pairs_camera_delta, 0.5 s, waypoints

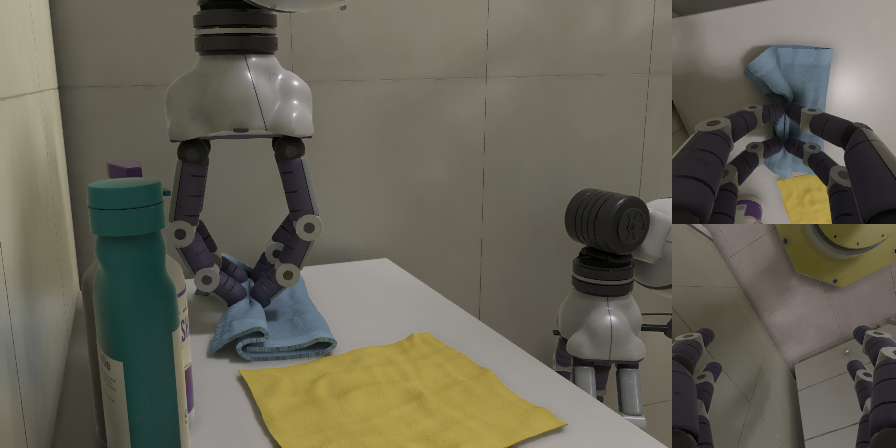R 388 323 1024, 2 98 22, -16 22 -96, 202, tips 29 -117 235, 29 116 235, -29 116 235, -29 -116 235. L -95 60 732, 2 97 22, 99 -5 14, 2, tips 29 15 233, 29 -13 233, -29 -14 233, -29 14 233. Camera 1063, -2 -98 -22

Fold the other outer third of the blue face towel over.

R: position x=+0 y=+0 z=+0 | L: position x=+0 y=-10 z=-2 rotation rx=+0.1 ry=+2.0 rz=+0.4 grip=-2 thumb thumb_x=+0 thumb_y=-7 thumb_z=-3 index index_x=+0 index_y=+10 index_z=-4 middle middle_x=+0 middle_y=+11 middle_z=-4 ring ring_x=+0 ring_y=-9 ring_z=-3
